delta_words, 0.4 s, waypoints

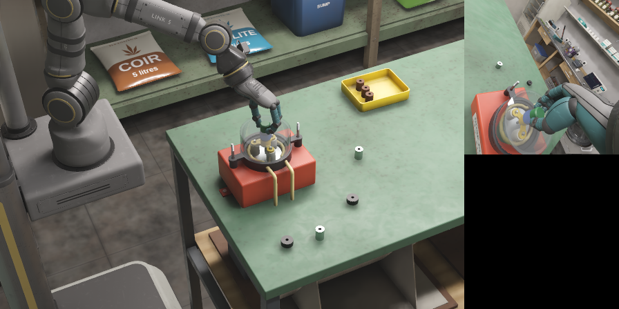R 21 1019 1283, 0 100 0, 80 0 -60, 15, tips 12 26 104, 20 53 105, 5 53 105. Base. Camera 1173, -3 65 76, 100 5 0

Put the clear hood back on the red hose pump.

R right 0 open 11t500495500i500504500m500505500 B500500500
